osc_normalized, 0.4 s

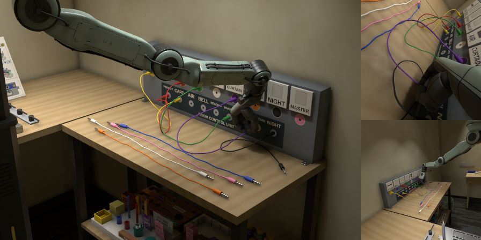R 767 -182 860, 19 -28 -94, 9 96 -27, 0, tips 22 47 129, 25 66 131, 8 53 79, -14 50 71. Camera -502 -1263 1620, 60 70 -39, 76 -66 0

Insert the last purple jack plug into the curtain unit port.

[0.098, 0.007, 0.006, -0.016, -0.254, 0.138, 1.00, 0.000, 0.008, -0.004, 0.000, 0.000, 0.000, 0.000, 0.000, 0.011, 0.000, 0.000, 0.008]
